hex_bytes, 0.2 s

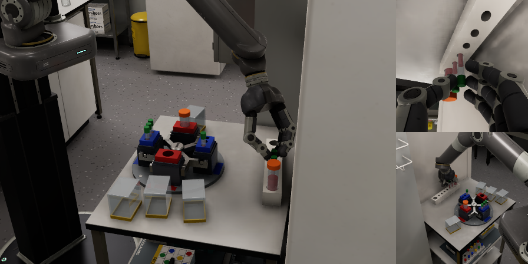R 182 685 1094, 21 83 -51, 96 -9 25, 13, tips 0 -20 176, 30 14 178, 0 16 178, -30 15 178. Base. Camera 1637, -1 50 87, 100 2 0

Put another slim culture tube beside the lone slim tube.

7CF80B7B5800800800FFF80085C7DA8007D37ED8007CA7F38007D87F2800800800
